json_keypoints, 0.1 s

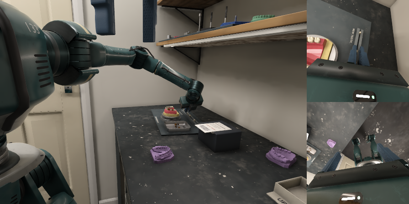R 350 46 374, 0 0 -100, 0 -100 0, 110. L 296 767 50, -27 67 -69, 85 50 15, 9. Base. Camera 482 -192 340, -37 90 -25, 92 38 1
{"right": {"points": [349.4, 45.4, 493.6, 349.7, 110.6, 373.7, 349.7, -19.4, 373.5]}, "left": {"points": [328.4, 686.8, 132.9, 308.0, 774.0, 51.7, 283.1, 759.2, 47.4]}, "base": [0.0, 0.0, 0.000]}

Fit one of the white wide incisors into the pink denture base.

{"right": {"points": [349.5, 45.4, 493.7, 349.7, 110.5, 373.8, 349.7, -19.5, 373.7]}, "left": {"points": [328.4, 688.6, 131.4, 309.2, 777.1, 51.3, 283.9, 762.3, 46.5]}, "base": [-0.1, 0.0, 0.000]}
